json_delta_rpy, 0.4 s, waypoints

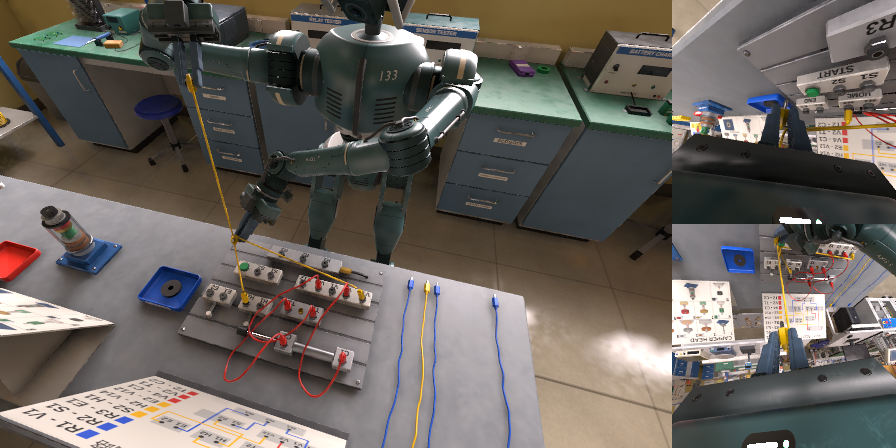R 368 -271 456, 60 22 -77, -34 94 0, 13. L 429 -220 98, 56 -41 -72, 63 78 5, 12. Base. Camera 860 141 710, -65 -17 -74, -27 96 1

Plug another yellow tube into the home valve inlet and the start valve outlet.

{"right": {"position": {"x": -2.4, "y": -3.5, "z": -2.1}, "rotation": {"roll": 0.4, "pitch": -0.5, "yaw": -0.1}, "grip": 0.00}, "left": {"position": {"x": -1.8, "y": -1.9, "z": 0.6}, "grip": 0.00}, "base": {"forward": -0.1, "left": -0.2, "turn_left": 0.0}}
